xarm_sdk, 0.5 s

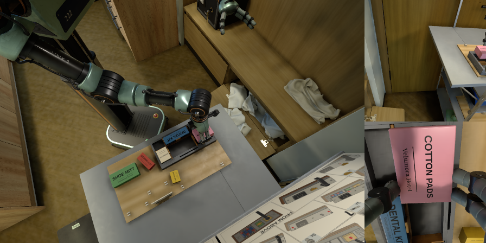R 577 -196 90, 6 -6 -100, 69 -72 8, 52, tips 0 -35 145, 12 34 146, -12 34 146. L 636 269 257, 55 -81 -20, -82 -57 6, 126, tips 0 75 145, 12 -74 147, -12 -74 147. Base. Camera 602 -469 830, -14 38 -91, 96 26 -4
right.set_servo_cartesian([577.3, -196.4, 89.8, 175.2, 0.1, 43.5])
right.set_gripper_position(352)
right.move_thumb(0.0, -34.9, 144.9)
right.move_index(11.5, 34.5, 146.3)
right.move_middle(-11.5, 34.3, 146.3)
left.set_servo_cartesian([635.8, 269.5, 256.9, 162.9, -77.7, -38.7])
left.set_gripper_position(850)
left.move_thumb(0.0, 75.1, 145.4)
left.move_index(11.5, -74.1, 146.5)
left.move_middle(-11.5, -74.1, 146.5)
base.move(0.0, 0.0, 0.0)

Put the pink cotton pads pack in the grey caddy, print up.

right.set_servo_cartesian([574.6, -197.1, 77.3, 175.1, 0.1, 43.6])
right.set_gripper_position(254)
right.move_thumb(0.0, -21.3, 142.0)
right.move_index(11.5, 23.9, 144.4)
right.move_middle(-11.5, 23.6, 144.4)
left.set_servo_cartesian([635.8, 269.6, 257.0, 163.3, -77.7, -39.0])
base.move(0.2, 0.1, 0.0)
